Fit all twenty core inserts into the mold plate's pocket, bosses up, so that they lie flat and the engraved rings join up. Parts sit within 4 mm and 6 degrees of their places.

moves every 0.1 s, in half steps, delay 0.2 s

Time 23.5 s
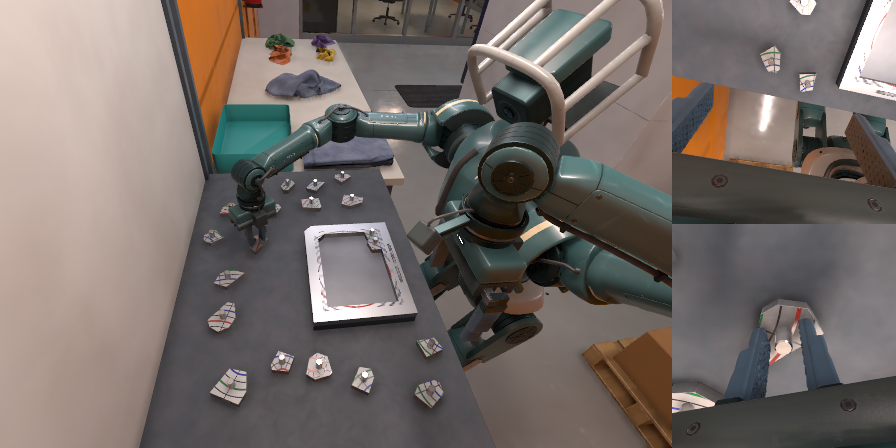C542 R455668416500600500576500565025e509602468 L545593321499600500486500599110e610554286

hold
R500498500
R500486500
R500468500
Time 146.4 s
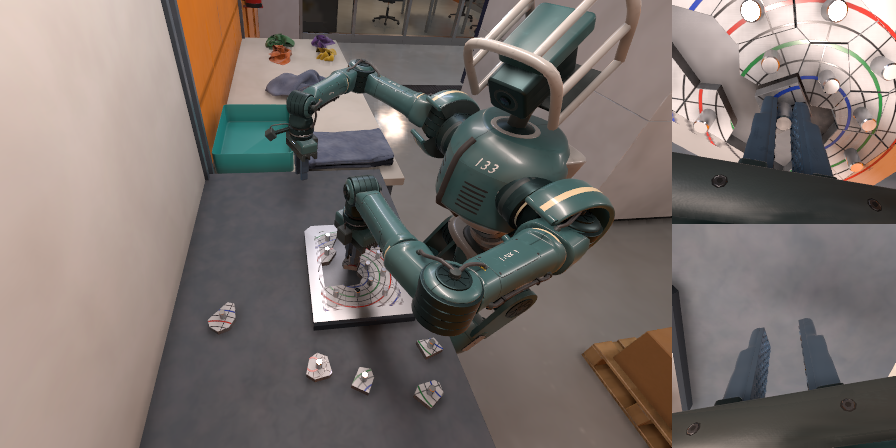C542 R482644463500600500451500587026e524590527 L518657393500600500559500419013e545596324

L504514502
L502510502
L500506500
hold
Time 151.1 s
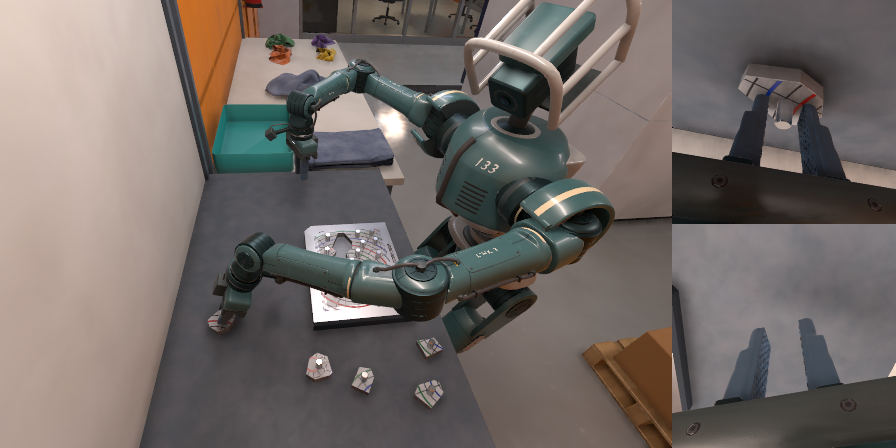C542 R482644463500600500451500587026e524590527 L446665354458591493518500402026e539606335

hold
hold
hold
hold
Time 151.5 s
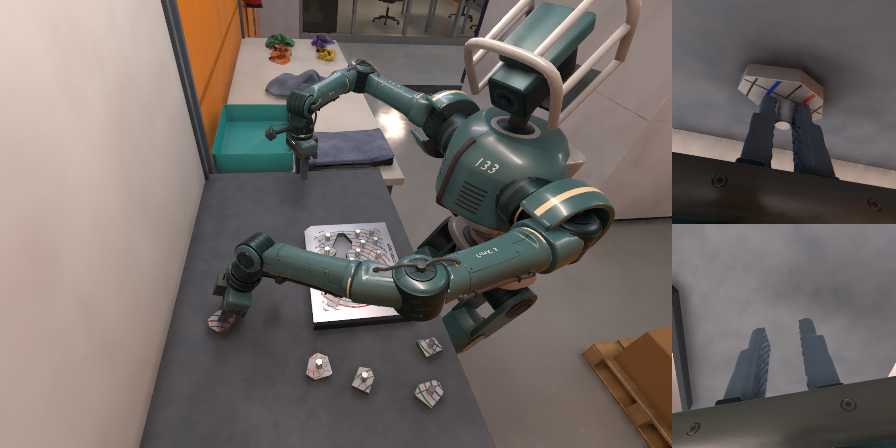C542 R482644463500600500451500587026e524590527 L446665354458591493518500402014e539606335

hold
L500492500
L500478500
L500454500
L504436502
Re500500500 L515428513500498500500e505454486
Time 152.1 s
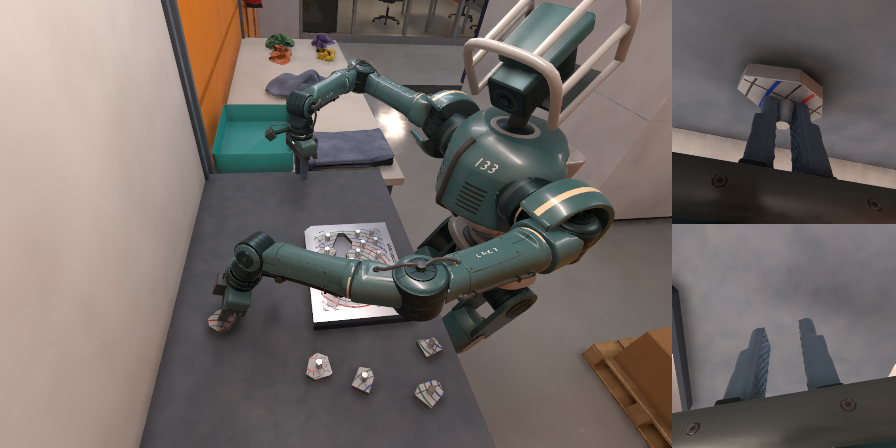C542 R482644463500600500451500587026e524590527 L446664354459591493518500402013e539605335

L530432528500496500500
L551448544500494500500
L572472561500492500500
L587488572500488500500
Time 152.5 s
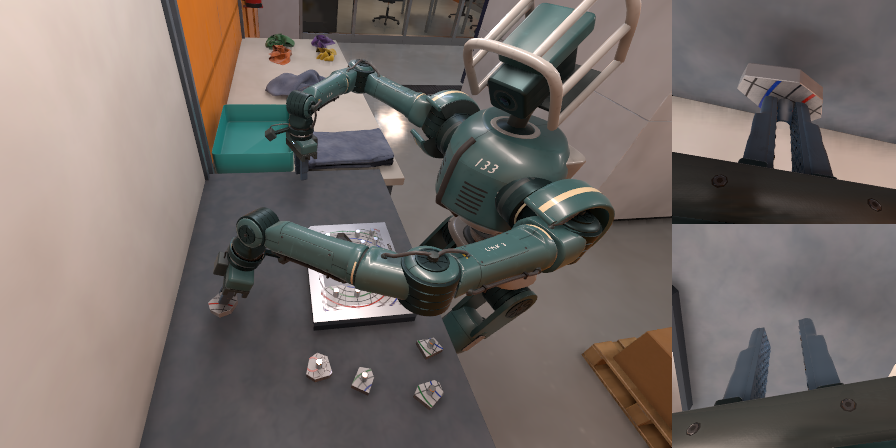C542 R482644463500600500451500587026e524590527 L449650357459591492519500402013e541597332

L593496579500488500500
L595498581500488498500
L595498581500488498500
L597498583500488500500
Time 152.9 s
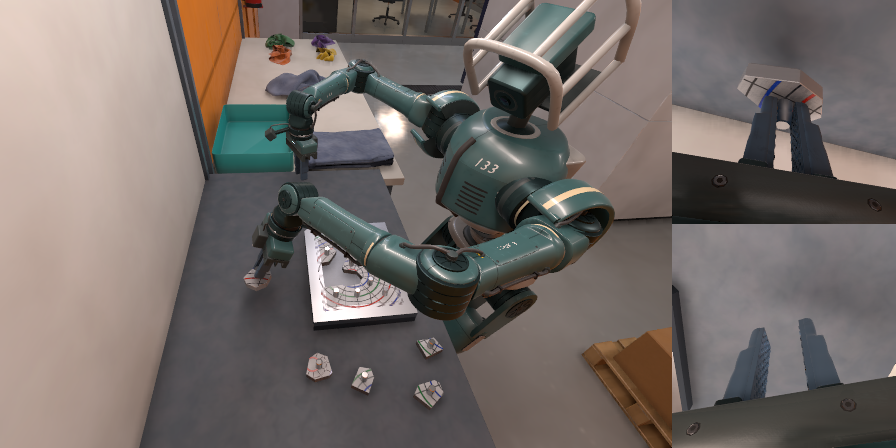C542 R482644463500600500451500587026e524590527 L467646372459590489527500404013e543591327

L597500583500488500500
L597500583500488500500e483484541
L597498583500488500500
L591498578500488498500
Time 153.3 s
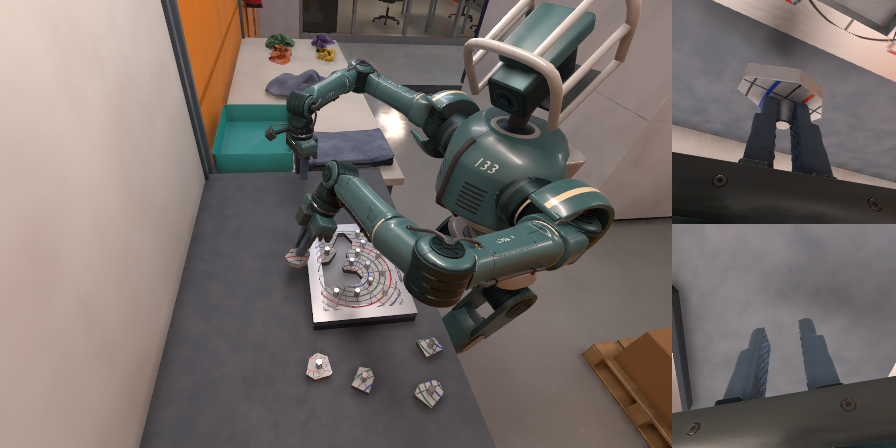C542 R482644463500600500451500587026e524590527 L488646390460590485535500406013e542589331

L579498570500490498500
L561504552500494500500
L542512537500496500500
L523522520
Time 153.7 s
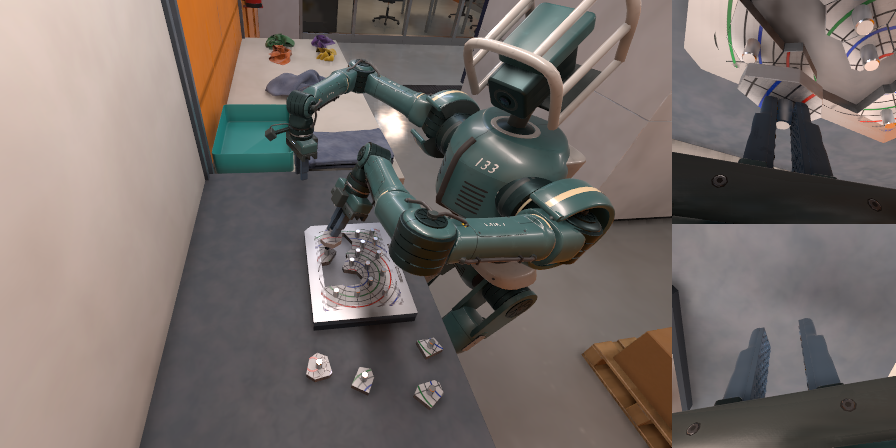C542 R482644463500600500451500587026e524590527 L507646407462591481543500410013e537587344

L509530509502498500500
L502530502
L502524500500500500500
L500514500
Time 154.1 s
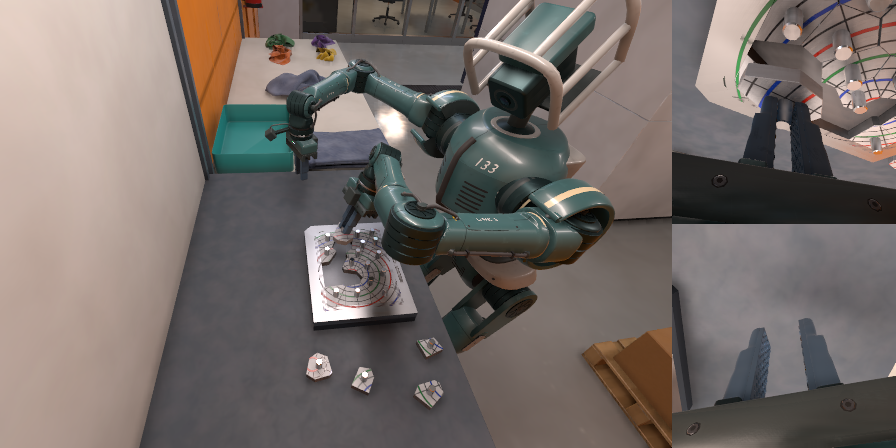C542 R482644463500600500450500587026e524590527 L513651412462591481545500411013e536589349

L500504500
hold
hold
L500504500
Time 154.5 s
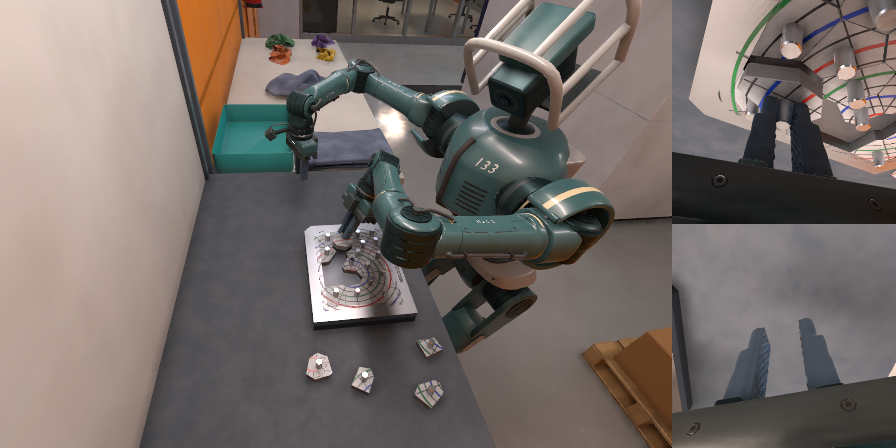C542 R482644463500600500450500587026e524590527 L513655412462591481545500411013e535592349

L500510500500498500500
L500512500
L500510500
hold
hold
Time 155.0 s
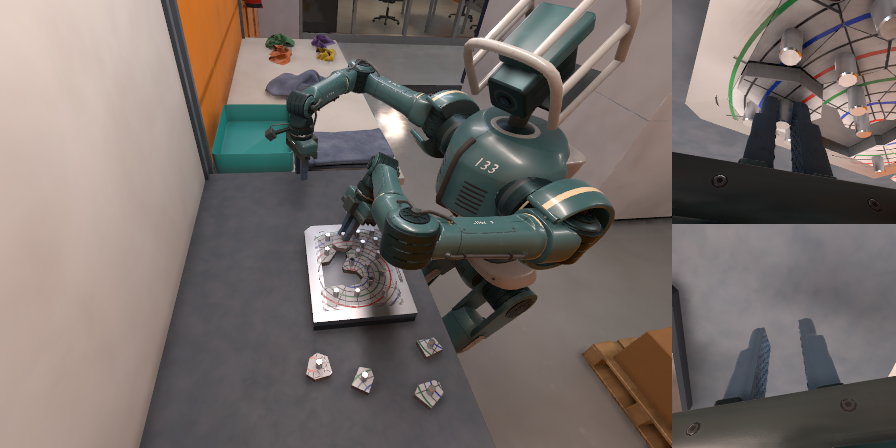C542 R482644463500600500451500587026e524590527 L513657412463591480546500411013e535593350

hold
L500506502
L500512502
L500514500
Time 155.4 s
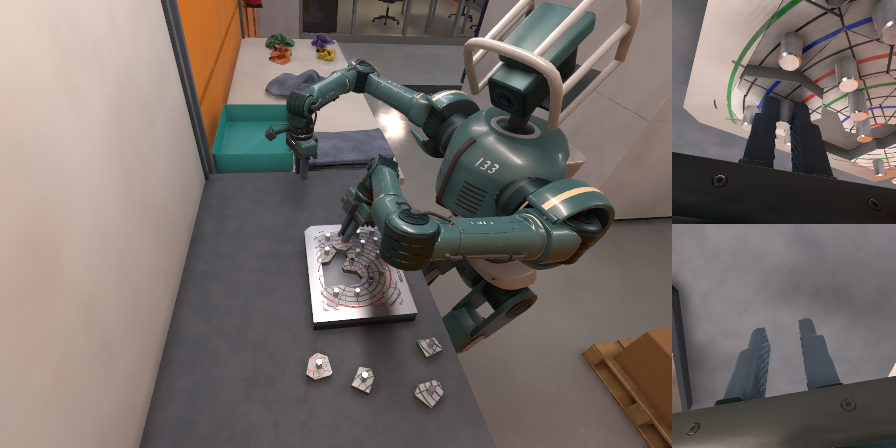C542 R482644463500600500451500587026e524590527 L513658412463591481546500411013e535593350

L500510500
hold
L502502502
hold
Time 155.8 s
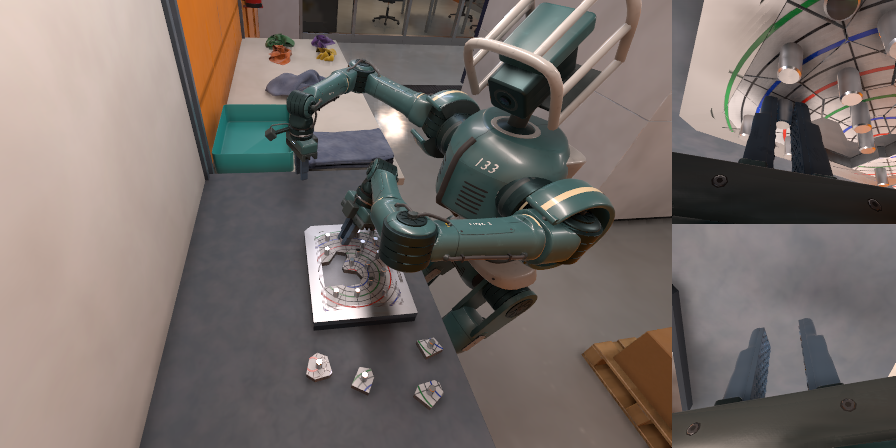C542 R482644463500600500450500587026e524590527 L512661412462590480546500411013e535595350

hold
L500504500500500500513
hold
hold
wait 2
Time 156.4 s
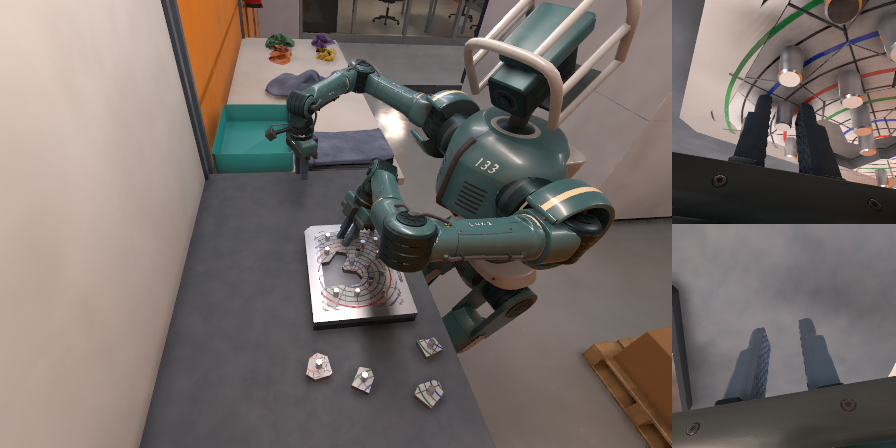C542 R482644463500600500451500587026e524590527 L512661412462591481546500411026e535595350

hold
L500488500
L500472498
L500454494
L501448484500500498500
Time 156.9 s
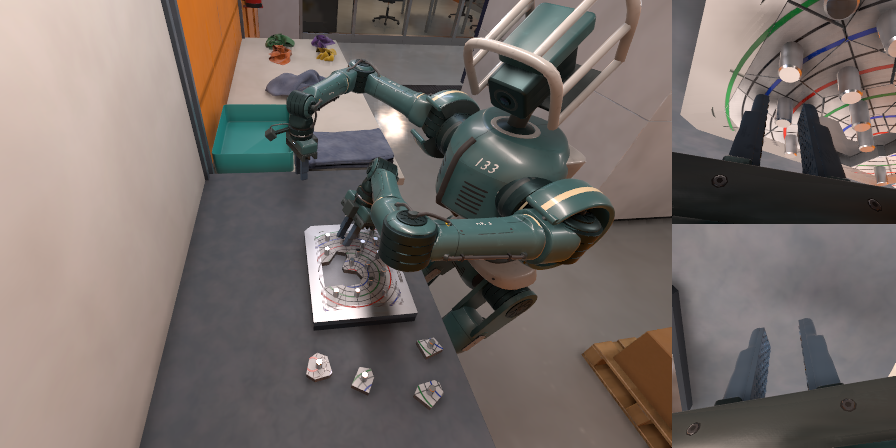C542 R482644463500600500451500587026e524590527 L513659412462591480546500411026e535595350

L503454460502502494500
L506470436505504492500e525478424
L510486410505506488500
L514496391505506486500
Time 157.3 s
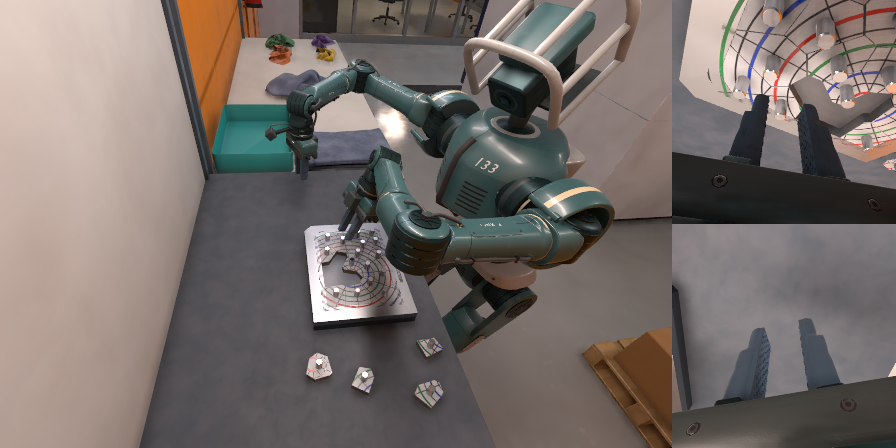C542 R482644463500600499451500587026e524590527 L513649406465592482545500411026e537589344

L514502381507506484500
L514502379507506482500
L515502377507506484500
L514502379505506484500
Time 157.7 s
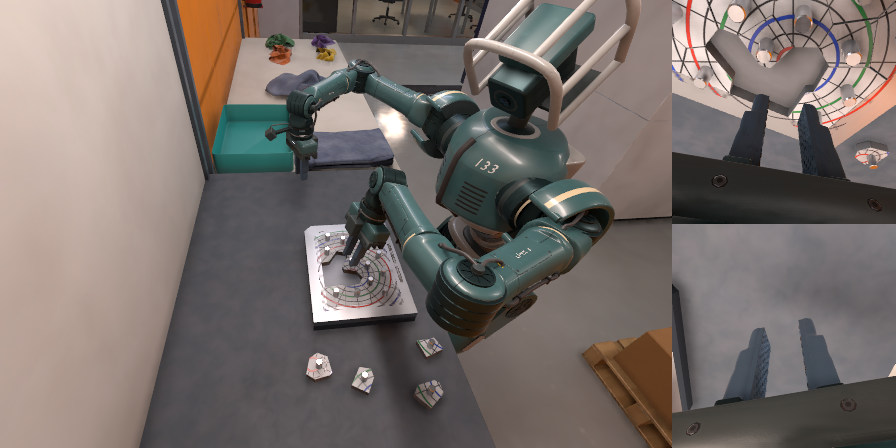C542 R482644463500600499450500587026e524590527 L516648382474596489541500409026e548589320

L514502379505506484500e595504428
L515500377505506482500
L515500377505508482500
L514504381503508484500
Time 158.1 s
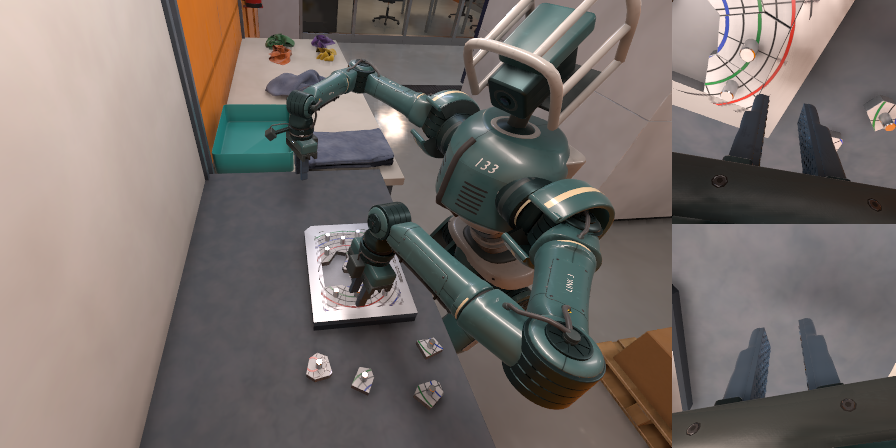C542 R482644463500600499450500587026e524590527 L520649355485599495536501407026e569592299

L511512395503506486500
L510520410503504488500
L508530438501504492500
L505536462500502494500
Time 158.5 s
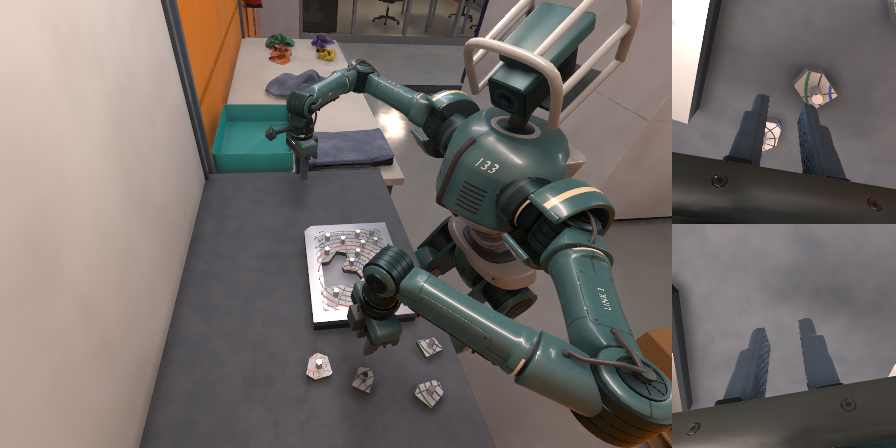C542 R482644463500600500450500587026e524590527 L523650330497600499532501405026e587595291

L501532484
L500522496
L500512500
hold
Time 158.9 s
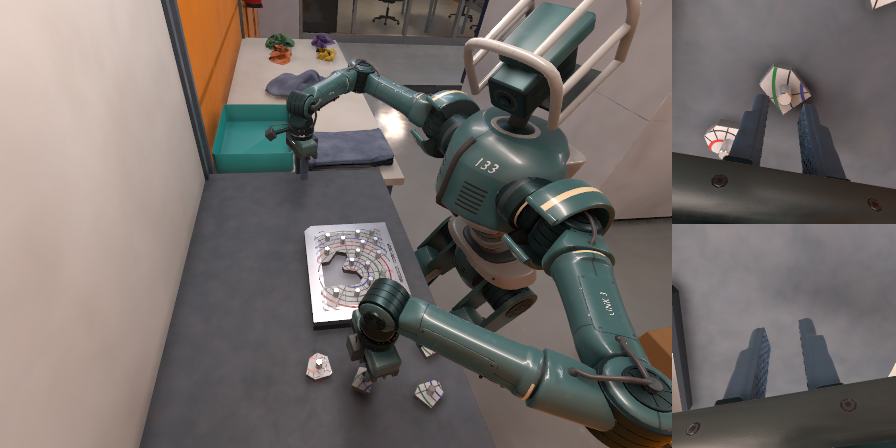C542 R482644463500600500451500587026e524590527 L524657323500600500530500405026e591597289

hold
hold
L500512502
L500524502
L500532500
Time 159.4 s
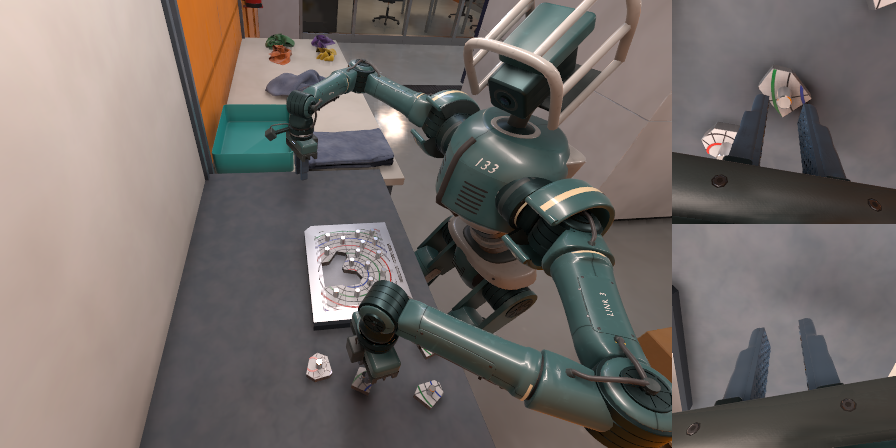C542 R482644463500600500451500587026e524590527 L524658323500600500531500405026e590598289

L500530500
L500522500
L500514500
hold
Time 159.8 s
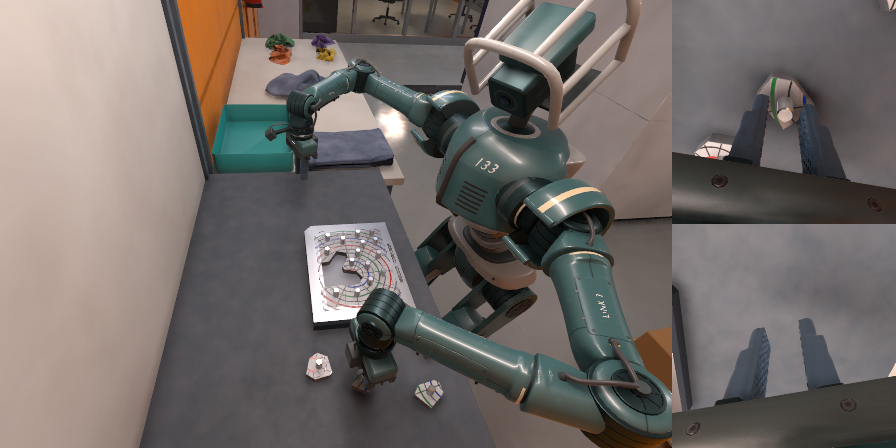C542 R482644463500600500450500587026e524590527 L524664323500600500531500405026e590600290

L500502500
hold
hold
L500500500500500500474
hold
